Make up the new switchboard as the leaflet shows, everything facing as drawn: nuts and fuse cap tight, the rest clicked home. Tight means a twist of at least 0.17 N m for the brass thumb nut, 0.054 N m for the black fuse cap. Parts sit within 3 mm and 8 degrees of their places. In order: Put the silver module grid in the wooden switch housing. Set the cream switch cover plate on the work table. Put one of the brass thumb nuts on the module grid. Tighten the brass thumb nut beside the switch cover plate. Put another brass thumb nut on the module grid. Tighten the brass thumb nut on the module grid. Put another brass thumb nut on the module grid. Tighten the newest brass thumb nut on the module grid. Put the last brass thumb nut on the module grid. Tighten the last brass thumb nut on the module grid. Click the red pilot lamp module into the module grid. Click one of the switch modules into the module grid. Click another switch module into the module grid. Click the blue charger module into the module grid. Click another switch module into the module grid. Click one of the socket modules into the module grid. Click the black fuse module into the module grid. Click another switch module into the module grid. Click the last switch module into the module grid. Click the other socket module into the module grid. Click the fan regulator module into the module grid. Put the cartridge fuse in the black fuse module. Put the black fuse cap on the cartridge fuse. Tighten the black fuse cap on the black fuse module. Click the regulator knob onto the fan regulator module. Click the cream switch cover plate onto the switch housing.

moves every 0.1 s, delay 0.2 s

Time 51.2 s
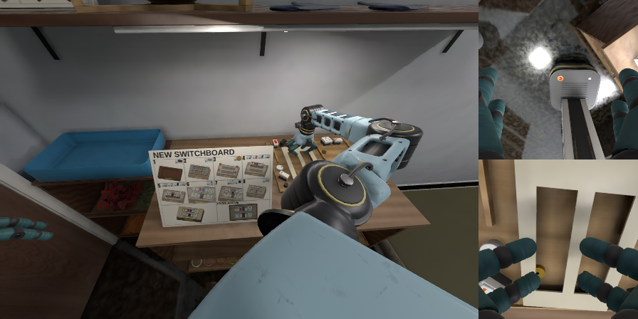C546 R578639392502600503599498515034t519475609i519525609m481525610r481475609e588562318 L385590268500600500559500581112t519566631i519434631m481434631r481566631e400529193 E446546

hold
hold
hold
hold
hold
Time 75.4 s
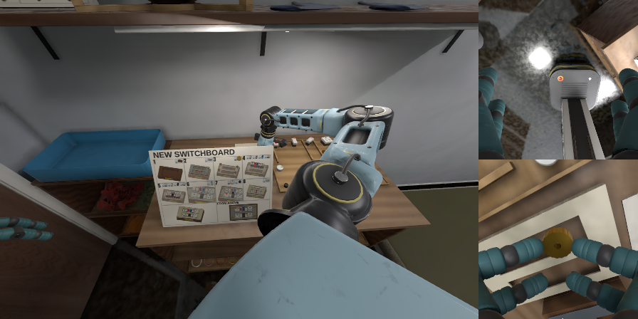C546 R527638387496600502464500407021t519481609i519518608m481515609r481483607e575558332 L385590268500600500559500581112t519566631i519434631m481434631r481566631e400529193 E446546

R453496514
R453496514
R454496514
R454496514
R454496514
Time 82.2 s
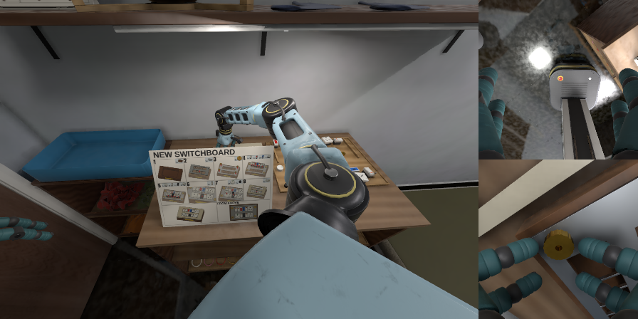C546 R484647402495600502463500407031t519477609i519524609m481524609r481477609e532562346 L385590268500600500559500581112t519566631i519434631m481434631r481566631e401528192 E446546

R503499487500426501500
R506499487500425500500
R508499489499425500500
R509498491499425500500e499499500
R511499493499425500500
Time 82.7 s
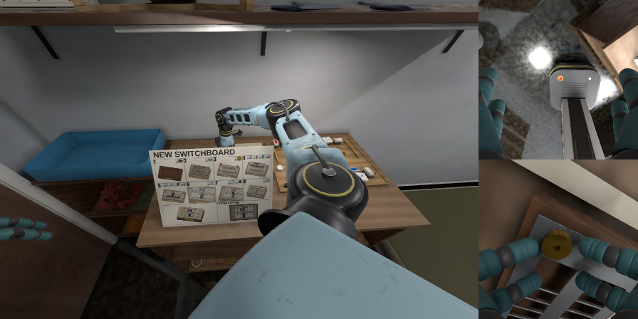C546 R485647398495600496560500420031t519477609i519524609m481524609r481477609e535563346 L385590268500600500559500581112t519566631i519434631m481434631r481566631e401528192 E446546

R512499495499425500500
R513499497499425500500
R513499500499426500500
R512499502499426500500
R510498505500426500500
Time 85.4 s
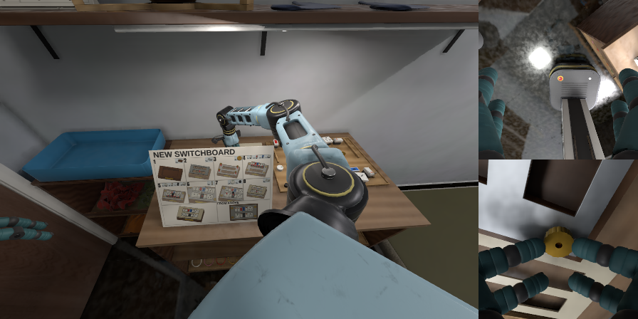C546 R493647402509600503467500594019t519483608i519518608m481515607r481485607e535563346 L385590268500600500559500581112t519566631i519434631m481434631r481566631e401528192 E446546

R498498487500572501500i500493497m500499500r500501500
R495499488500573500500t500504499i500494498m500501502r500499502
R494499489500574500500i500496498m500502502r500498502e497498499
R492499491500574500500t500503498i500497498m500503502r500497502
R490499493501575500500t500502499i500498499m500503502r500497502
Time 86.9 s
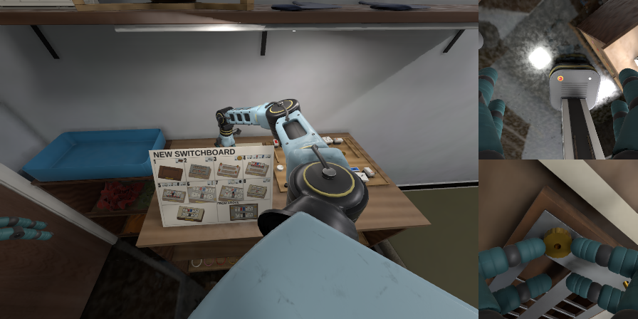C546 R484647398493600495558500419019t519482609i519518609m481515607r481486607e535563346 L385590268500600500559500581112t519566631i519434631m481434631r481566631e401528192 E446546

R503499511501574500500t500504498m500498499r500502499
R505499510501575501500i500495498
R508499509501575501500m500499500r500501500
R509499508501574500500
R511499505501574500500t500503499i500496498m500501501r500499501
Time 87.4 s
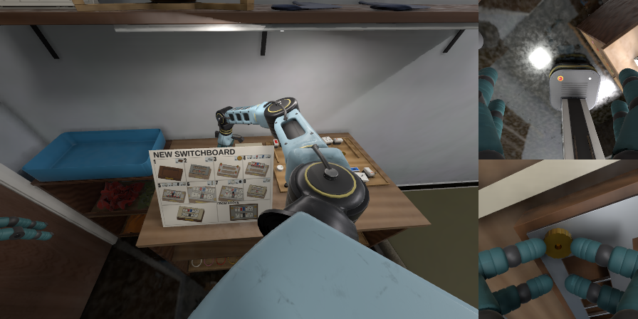C546 R484647403493600504452500412018t519483609i519518609m481513606r481488606e534562346 L385590268500600500559500581112t519566631i519434631m481434631r481566631e401528192 E446546

R512499503501574500500t500502499
R513499501501574500500i500497498e496495500
R513499499501572500500m500501501r500499501
R512499497501563500500
R509499497501550500500
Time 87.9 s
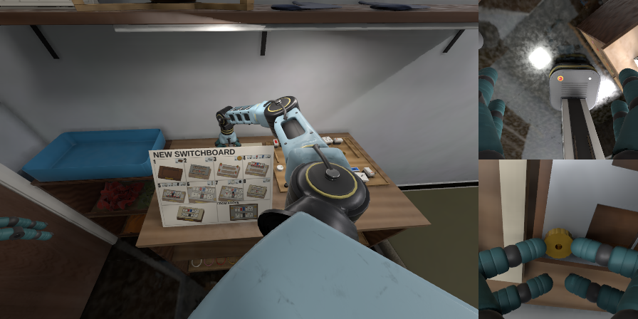C546 R488647405499600509401500485019t519483609i519518609m481514607r481487607e534561346 L385590268500600500559500581112t519566631i519434631m481434631r481566631e401528192 E446546

R506499497500532500500m500501500r500499500
hold
hold
hold
Ri500496498
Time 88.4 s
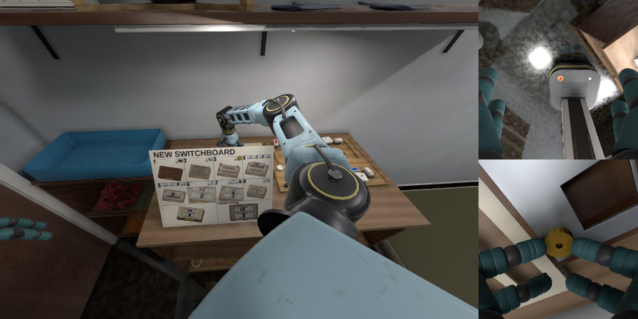C546 R491647405505600508412500547019t519483609i519518609m481514608r481486608e533560346 L385590268500600500559500581112t519566631i519434631m481434631r481566631e401528192 E446546

Rm500499499r500501499
R500499498501499500500t500501500i500498499m500499500r500501500
R500499499500496500500t500499500i500501500m500500501r500500501
R499499499500489500500t500498500i500502500m500503500r500497500
R497499500500479500500t500496500i500504500m500505500r500495500
R494498500500464500500t500494500i500505500m500507500r500492500
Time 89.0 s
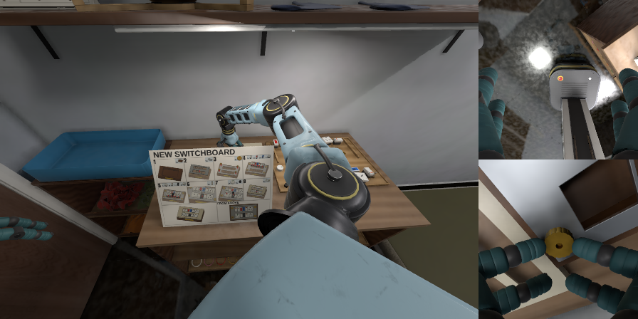C546 R491647405505600508411500546020t519483609i519519609m481514608r481486608e533560346 L385590268500600500559500581112t519566631i519434631m481434631r481566631e401528193 E446546

R492498500500448500500i500505500m500506501r500493501
R490498498500436500500t500497500i500502500m500505501
R489498497500429500500m500503501r500497501
R489499495500426500500i500499500
R490499493500425500500
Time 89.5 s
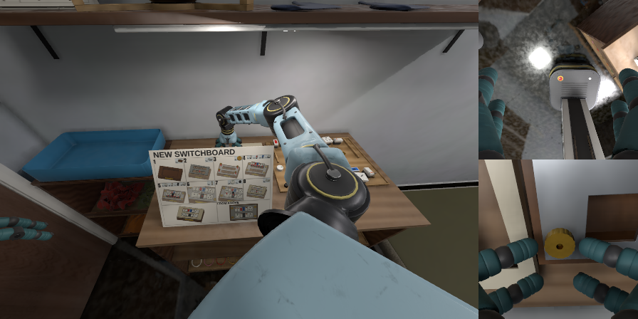C546 R488647405500600509401501489032t519477609i519524609m481522608r481478608e533561346 L385590268500600500559500581112t519566631i519434631m481434631r481566631e401528192 E446546

R491499490500425500500
R493499488500425500500
R495499487500425500500
R498499487500425500500e498501500
R501499487500426500500e497500501
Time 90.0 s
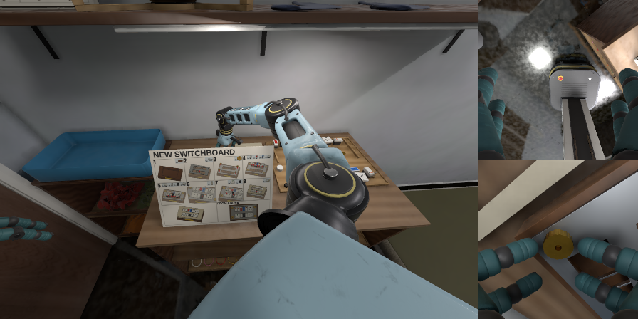C546 R484647403493600504458501409031t519477609i519524609m481523609r481477609e534562346 L385590268500600500559500581112t519566631i519434631m481434631r481566631e401528192 E446546

R503499487499426500500
R505499487499425500500
R507498488500425500500
R509498490500425500500
R511499492500425500500
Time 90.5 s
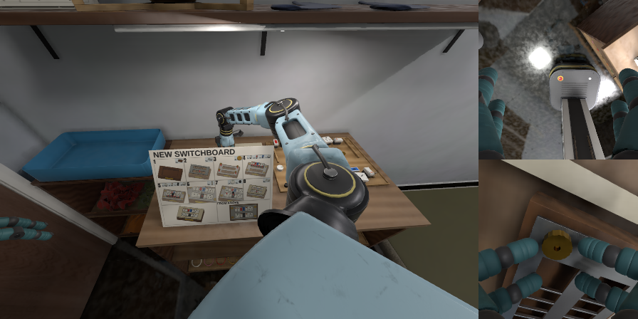C546 R485647398493600495556500417031t519477609i519524609m481523609r481477609e535563346 L385590268500600500559500581112t519566631i519434631m481434631r481566631e401528192 E446546

R511499494499425500500
R512499497500425500500
R512499499500426500500
R512499502500426500500
R512499504500425499500
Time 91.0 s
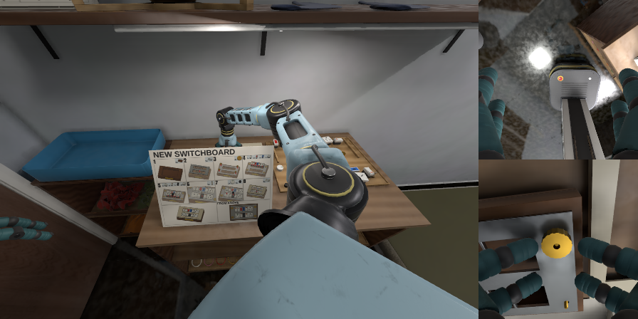C546 R489647396500600492600500505031t519477609i519524609m481523609r481477609e535563346 L385590268500600500559500581112t519566631i519434631m481434631r481566631e401528192 E446546

R511499506500425499500e495499501
R508499508500425499500
R506499509500425500500
R503499510500425500500
R501499511500425500500
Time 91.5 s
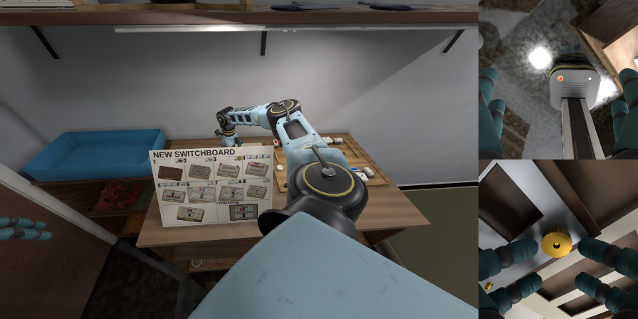C546 R493647398508600496548500588031t519477609i519524609m481523609r481477609e535563346 L385590268500600500559500581112t519566631i519434631m481434631r481566631e401528192 E446546

R499499510500432499500
R499499508500443499500
R499499505500459499500
R499498502500476500500
hold
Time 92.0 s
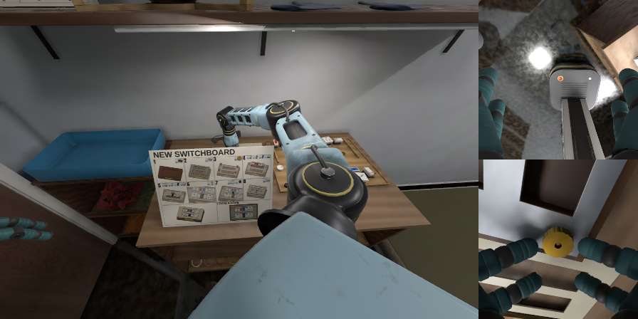C546 R493647403508600504458500591031t519477609i519524609m481523609r481477609e535564346 L385590268500600500559500581112t519566631i519434631m481434631r481566631e401528192 E446546

hold
hold
hold
R500499498500502500500t500505500i500495500m500495500r500505500
R500499498500503500500
R501499498500504500500t500505500i500495500
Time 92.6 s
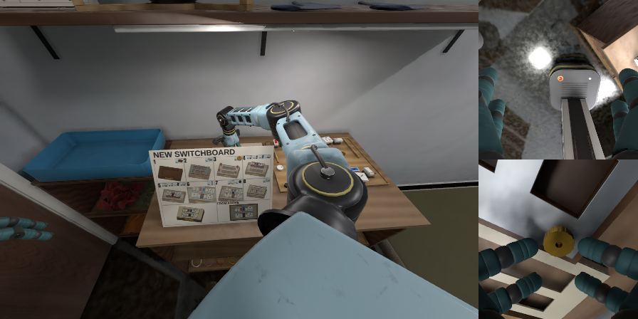C546 R493647403507600505445500584031t519477609i519523609m481523609r481477609e535564346 L385590268500600500559500581112t519566631i519434631m481434631r481566631e401528192 E446546

R501499498500506500500t500501500i500499500m500500501r500500501
R502499496501515500500t500502499i500497498m500497499r500503499
R502499494501526500500t500504497i500493495m500494496r500506496
R502499491501543500500t500506496i500490494m500490494r500510494
R502498489500558500500m500492495r500508495
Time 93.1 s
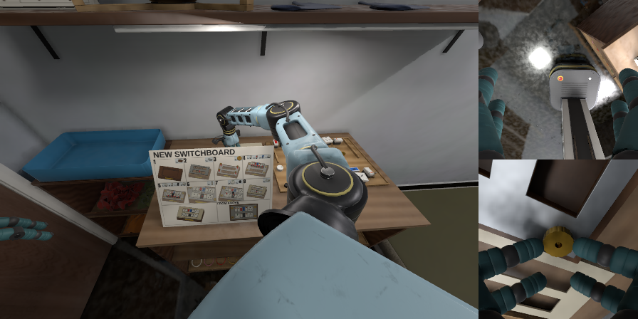C546 R493647403508600504454500589021t519481609i519519609m481518609r481482609e535564346 L385590268500600500559500581112t519566631i519434631m481434631r481566631e401528192 E446546

R501498487500568500500t500506497i500491495m500494497r500506497e496498500
R499498487500573500500t500506498i500492496m500498500r500502500e496498500
R496498487500575500500t500505498i500493497m500500501r500500501e496498500
R494499488500575500500t500504499i500494498m500502503r500498503e496499500
R492499490500575500500i500495499m500503503r500497503
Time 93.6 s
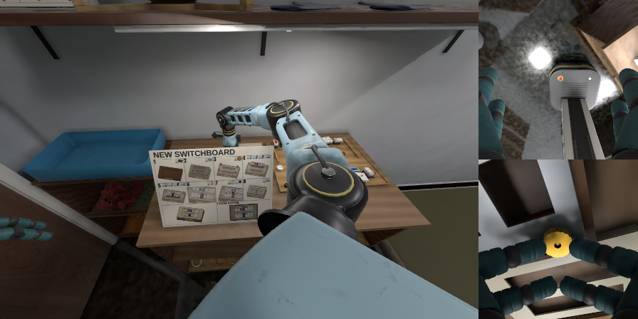C546 R493647399509600497534500594017t519483608i519516608m481509604r481491604e535563346 L385590268500600500559500581112t519566631i519434631m481434631r481566631e401528192 E446546

R491499492501575500500t500503499i500496498m500504502r500496502
R489500495501575500500t500502499i500497499m500504502r500496502
R489500497501575500500i500498499
R489500499500575501500t500502499m500502501r500498501
R489499502500575501500
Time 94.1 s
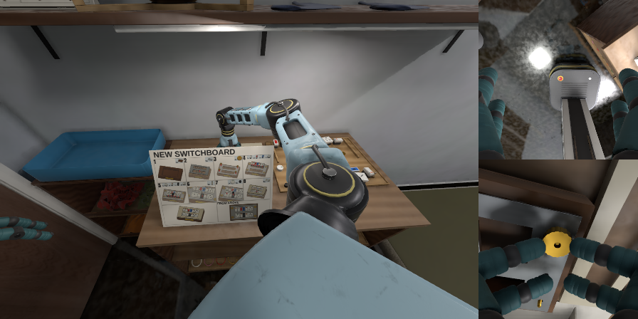C546 R489647396502600492598499520018t519482609i519517609m481513607r481487607e535563346 L385590268500600500559500581112t519566631i519434631m481434631r481566631e401528193 E446546

R490499504500575501500t500503499i500497498r500501500
R491500506500575500500i500496498m500499500
R493500508500575500500t500504498
R495500510501575500500
R498499511501575501500t500503499e497497501
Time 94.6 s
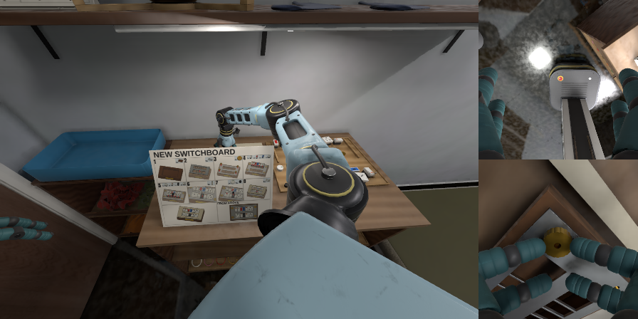C546 R485647397494600494568500427018t519482609i519517609m481514607r481487607e535563346 L385590268500600500559500581112t519566631i519434631m481434631r481566631e401528193 E446546

R500499511501575501500i500497498r500499500e495496502
R503499511501575501500t500502499m500501500
R505500510500575500500
R507500509500575500500r500499500
R509500508501575500500
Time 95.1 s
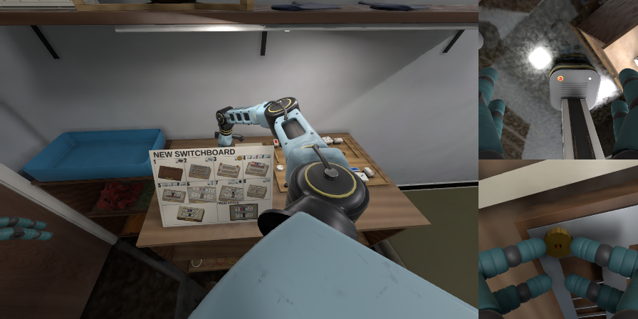C546 R484647402492600503472500404018t519483609i519517609m481513607r481486607e534562346 L385590268500600500559500581112t519566631i519434631m481434631r481566631e401528192 E446546

R511499506501575500500
R512499504501575500500
R513499501501575501500t500502499i500495498m500499500r500501500
R513499499501573501500
R511499498501563500500
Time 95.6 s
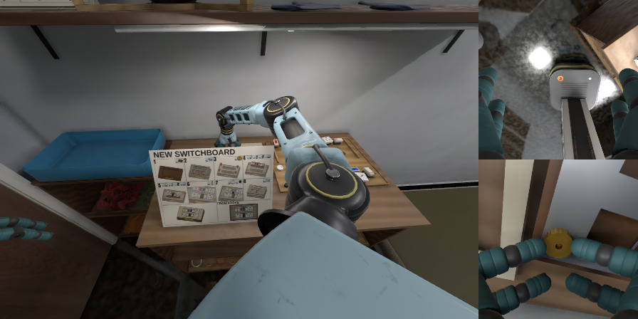C546 R487647405498600508403501474018t519483608i519518609m481514607r481486607e534561346 L385590268500600500559500581112t519566631i519434631m481434631r481566631e401528192 E446546

R509499497501550500500
R506499497500532500500
R504500497500517500500i500496498m500501500
R502500498r500499500
hold
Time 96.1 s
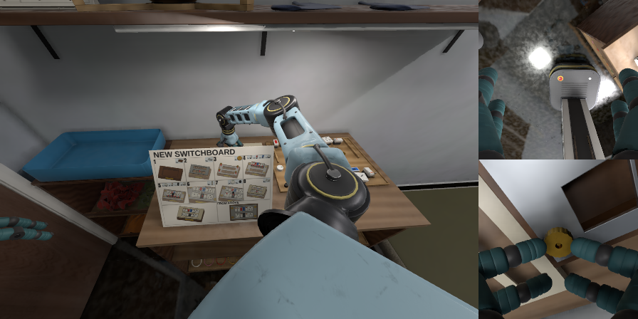C546 R491647405504600508411500546018t519483608i519518609m481513607r481487607e534561346 L385590268500600500559500581112t519566631i519434631m481434631r481566631e401528193 E446546

Rt500501500
hold
R501499499500498500500i500498499
R500499499500495500500t500500499i500499500
R499499500500488500500t500498500i500502500m500502500r500498500e497499499
R497499500500478501500t500496500i500504500m500505500r500496500
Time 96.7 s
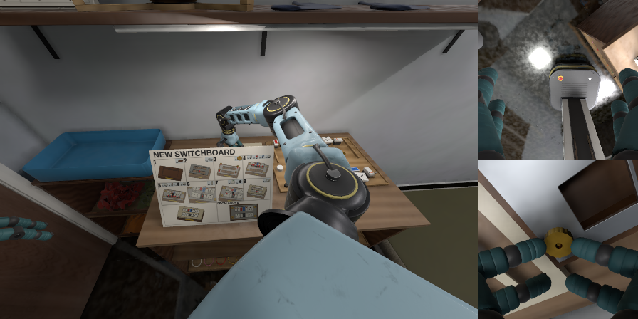C546 R491647405505600507413501549019t519483609i519518609m481514607r481486607e533561346 L385590268500600500559500581112t519566631i519434631m481434631r481566631e401528193 E446546

R495499500500464501500t500493501i500506500m500508501r500493501
R492498500500448500500t500495500i500506500r500493501
R489498499500435500500t500497500i500503500m500505501
R488498497501428500500i500500499m500503501
R489499494500426500500i500499500r500498501
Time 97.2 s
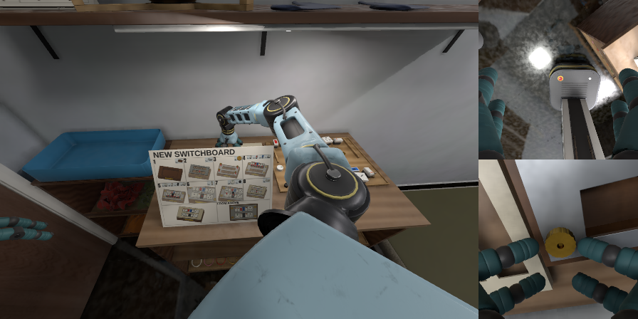C546 R489647406501600508400500508031t519477609i519524609m481521608r481479608e533561346 L385590268500600500559500581112t519566631i519434631m481434631r481566631e401528192 E446546

R490499492500426500500
R491499490500425500500
R493499489500425500500e497500500
R495499488500425500500
R498498487500425500500
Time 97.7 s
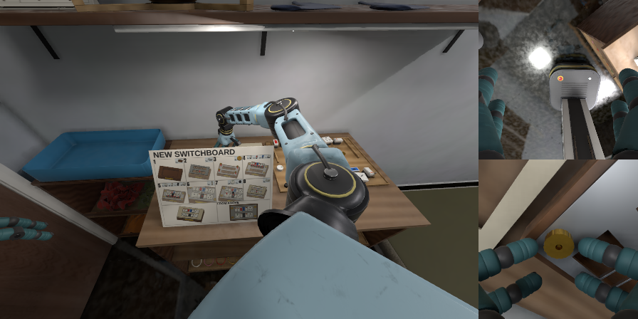C546 R485647403494600505440500420031t518477609i519524609m481523609r481477609e534562346 L385590268500600500559500581112t519566631i519434631m481434631r481566631e401528192 E446546

R500499486500425500500
R503499486500425500500
R505499487500425500500
R507499489500425500500
R509499490499425500500
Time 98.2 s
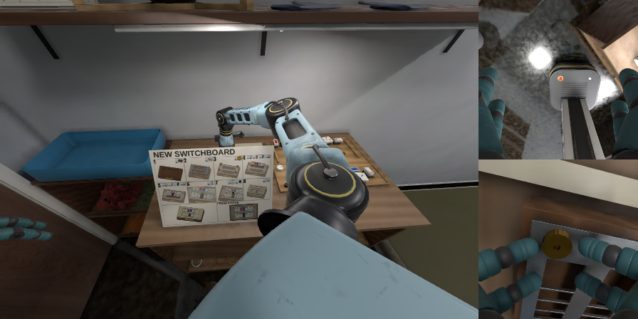C546 R484647399492600497538500408031t518477609i519524609m481523609r481477609e535562346 L385590268500600500559500581112t519566631i519434631m481434631r481566631e401528192 E446546

R511499492499425500500
R512499495500425500500
R513499497500425500500
R513499499500425500500
R513499501500425499500e496499501
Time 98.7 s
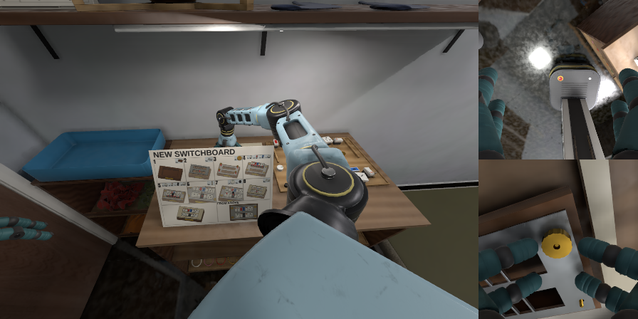C546 R488647396499600492600500495031t518477609i519524609m481523609r481477609e536564346 L385590268500600500559500581112t519566631i519434631m481434631r481566631e401528192 E446546

R511499504500425499500
R509498506500425499500
R508499508500425500500
R506499509500425500500
R504499510500425500500
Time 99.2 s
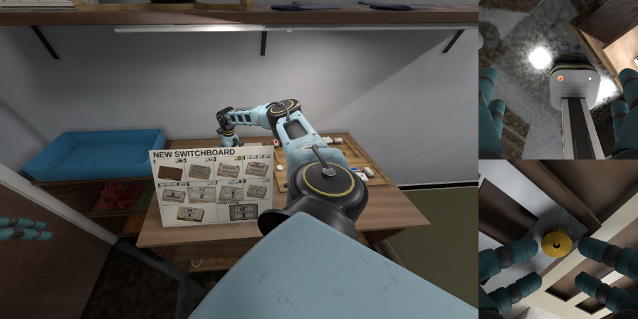C546 R492647397507600495564500577031t518477609i519524609m481523609r481477609e535563346 L385590268500600500559500581112t519566631i519434631m481434631r481566631e401528192 E446546

R501499511500425499500
R499499510500432499500
R498499508500442499500
R498498505500459500500
R499498502500476500500
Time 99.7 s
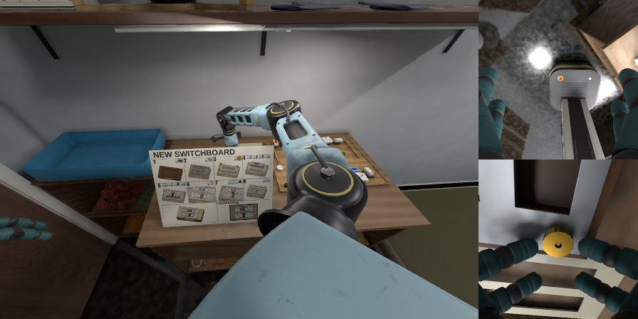C546 R493647402508600503470500595031t518477609i519524609m481523609r481477609e535564346 L385590268500600500559500581112t519566631i519434631m481434631r481566631e401528192 E446546

hold
R500499499
hold
hold
R500499498500502500500t500505500i500495500m500495500r500505500
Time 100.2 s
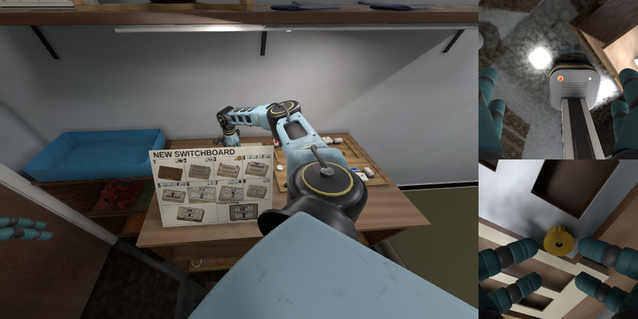C546 R493647403507600505444500583031t519477609i519524609m481523609r481477609e535564346 L385590268500600500559500581112t519566631i519434631m481434631r481566631e401528192 E446546

R501499498500503500500
R501499498500504500500i500495500r500505500
R501499498500506500500t500501500i500499500m500499500r500501500
R501499496501515500500t500502499i500496498m500497498r500503498
R502499494501526500500t500504497i500493495m500494496r500506496
R502499491501543500500e498498500
